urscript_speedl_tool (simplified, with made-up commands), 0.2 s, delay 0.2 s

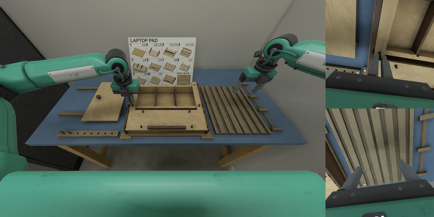R 416 377 411, 0 100 0, 100 0 -1, 90. L -161 411 370, 0 100 0, 100 0 0, 7. Base. Head 0 52. Camera 505, 0 79 62, 100 0 0

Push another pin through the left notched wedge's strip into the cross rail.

right: speedl(in_tool([0.000, 0.000, 0.000, 0.00, 0.00, 0.00]), a=5)
right: rq_move(47)
left: speedl(in_tool([0.000, 0.000, 0.036, 0.00, 0.00, 0.00]), a=5)
left: rq_move(255)
set_base([0.000, 0.000, 0.00])
set_head([0.00, 0.00])
